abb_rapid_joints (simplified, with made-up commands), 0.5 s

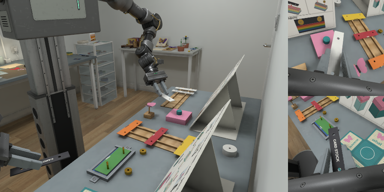R joints 48 62 -83 94 -26 21 -140, 472 -291 144, 21 76 -62, 96 -27 0, 27. L joints -10 67 -60 120 31 -24 -136, 354 352 112, 75 -24 -61, -31 -95 0, 27. Torso joints 884. Base. Camera 990 -407 487, -66 65 -37, 71 70 -3
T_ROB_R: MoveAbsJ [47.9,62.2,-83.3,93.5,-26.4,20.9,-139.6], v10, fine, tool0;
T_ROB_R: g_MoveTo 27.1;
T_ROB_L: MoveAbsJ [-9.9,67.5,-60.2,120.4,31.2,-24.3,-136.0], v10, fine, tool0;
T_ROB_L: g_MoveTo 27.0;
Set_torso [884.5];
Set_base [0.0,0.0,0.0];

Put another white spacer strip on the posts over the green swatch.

T_ROB_R: MoveAbsJ [47.9,62.2,-83.3,93.5,-26.4,21.0,-139.6], v10, fine, tool0;
T_ROB_R: g_MoveTo 22.5;
T_ROB_L: MoveAbsJ [5.9,56.6,-61.7,118.8,7.2,-27.4,-138.9], v300, fine, tool0;
T_ROB_L: g_MoveTo 21.0;
